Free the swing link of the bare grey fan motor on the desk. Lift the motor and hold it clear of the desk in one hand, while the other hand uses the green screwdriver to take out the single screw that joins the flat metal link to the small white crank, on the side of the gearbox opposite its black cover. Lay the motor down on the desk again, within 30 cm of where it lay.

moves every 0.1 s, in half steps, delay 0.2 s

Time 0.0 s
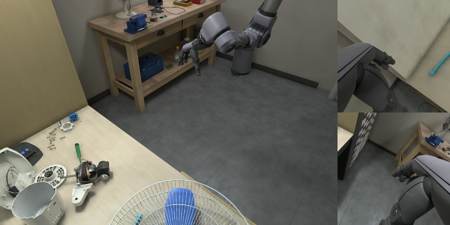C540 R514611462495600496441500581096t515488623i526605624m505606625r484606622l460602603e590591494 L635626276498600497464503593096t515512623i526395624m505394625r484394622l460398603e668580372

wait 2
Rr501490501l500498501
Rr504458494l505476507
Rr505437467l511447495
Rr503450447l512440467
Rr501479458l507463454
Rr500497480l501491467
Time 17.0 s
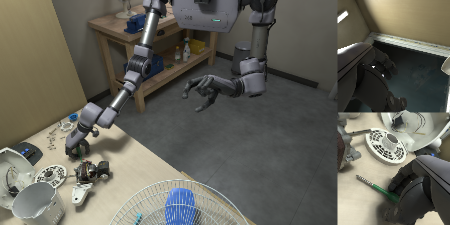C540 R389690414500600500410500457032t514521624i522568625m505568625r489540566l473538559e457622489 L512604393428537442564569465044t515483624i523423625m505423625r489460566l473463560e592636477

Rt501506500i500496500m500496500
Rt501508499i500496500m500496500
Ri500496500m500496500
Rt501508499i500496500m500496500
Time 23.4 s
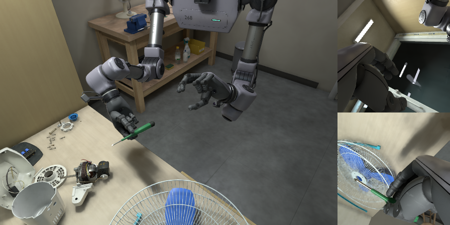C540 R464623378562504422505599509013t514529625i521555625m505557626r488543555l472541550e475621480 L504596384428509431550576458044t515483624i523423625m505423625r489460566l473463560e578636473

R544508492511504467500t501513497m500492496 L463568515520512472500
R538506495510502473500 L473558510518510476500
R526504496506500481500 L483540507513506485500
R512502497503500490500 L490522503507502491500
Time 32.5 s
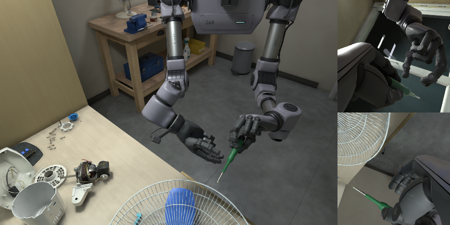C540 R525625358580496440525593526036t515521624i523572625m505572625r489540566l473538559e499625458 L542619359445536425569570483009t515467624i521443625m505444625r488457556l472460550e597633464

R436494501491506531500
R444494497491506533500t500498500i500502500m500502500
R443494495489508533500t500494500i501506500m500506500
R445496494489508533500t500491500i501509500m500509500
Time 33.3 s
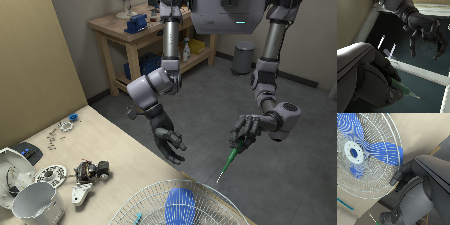C540 R498624358569523431478597510061t515509624i524585625m505585625r489540566l473538559e494626459 L542619359444536425568571483009t515467624i521443625m505444625r488457556l472460550e597633465

R449502510495498535500m500506500 L508508505502506504500
R449502510497498536500 L506506505502506504500
R451504512497496536500i500501500 L507506507502506504500
R451504514497494534500 L508504505502506504500
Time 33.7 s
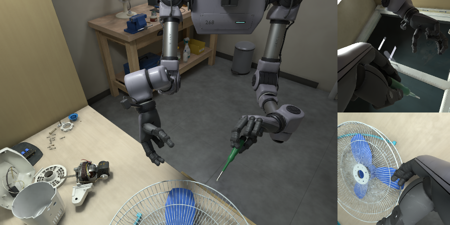C540 R486625361562538431453588507080t515499624i525593625m505594625r489540566l473538559e493626459 L543621361440536428566573481009t515467624i521443625m505444625r488457556l472460550e599633464

R453506516499494534500 L509506507502506502500
R455506516501494536500 L506506505502506502500
R457506516501492536500 L508504505502506504500
R457508516501492534500 L508504505502504504500
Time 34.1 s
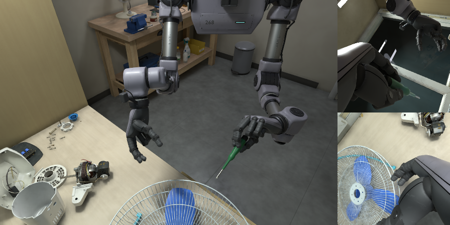C540 R475627364553553434431572503080t515499624i525594625m505594625r489540566l473538559e491627461 L545622362436536432563574479009t515467624i521443625m505444625r488457556l472460550e601633464

R459510517503490534500 L509504507502504504500
R461510517505490534500 L509506507502506504500
R463510517505490534500 L510504505502506504500
R463510517505488534500 L510504505502506504500
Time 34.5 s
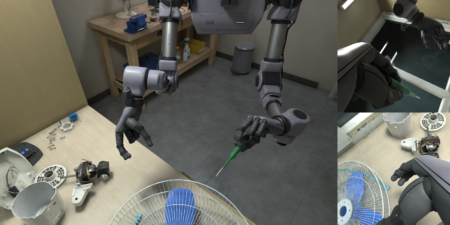C540 R465629368542567439415552498080t515499624i525594625m505594625r489540566l473538559e490628464 L547623364432535435560577478009t515467624i521443625m505444625r488457556l472460550e603633464

R465512517505488534500 L511504507502506504500
R467514517507488534500 L511504507502504504500
R469514517509488531500 L510504505502504504500
R473512516506488530500 L510502505502506504500
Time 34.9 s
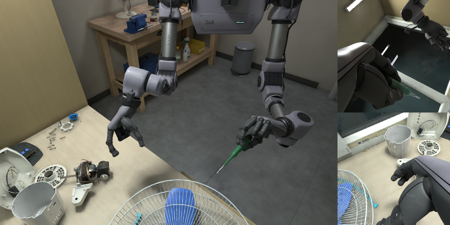C540 R457632372529579445405528491080t515499624i525594625m505594625r489540566l473538559e490630468 L549624365429534438557579477009t515467624i521443625m505444625r488457556l472460550e605633464

R483508509504492520500 L506502503
hold
hold
hold
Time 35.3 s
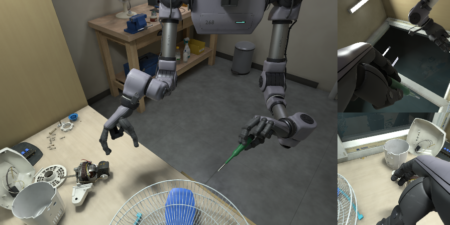C540 R453634375520584450402515486080t515499624i525594625m505594625r489540566l473538559e489631471 L550624366427533441555580477009t515467624i521443625m505444625r488457556l472460550e607633463

hold
hold
R489506507505494514500 L506500501502502502500
R477514514508488527500 L510502505502504504500
R475516516511486531500 L513504507502506504500
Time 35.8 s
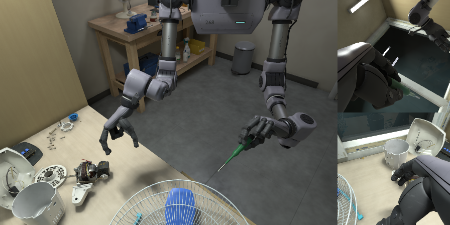C540 R451635375517586451402511484080t515499624i525594625m505594625r489540566l473538559e489631471 L551624366426533441554581477009t515467624i521443625m505444625r488457556l472460550e607633463

R477516516511486531500 L513504507502506504500
R479518514510486529500 L514500505500504504500
R481518514510484529500 L515502507500504504500
R481518514512484529500 L513504507502506504500
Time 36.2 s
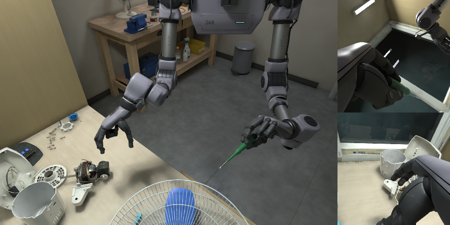C540 R446639379501592460404490473080t515499624i525594625m505594625r489540566l473538559e489633476 L554624368423531445551582476009t515467624i521443625m505444625r488457556l472460550e609633463

R481518512513484531500 L515502507502506504500
R485520511513484531500 L516500505502504506500
R487520511512486529500 L517502507502504506500
R487522511514486529500 L515502507502504504500
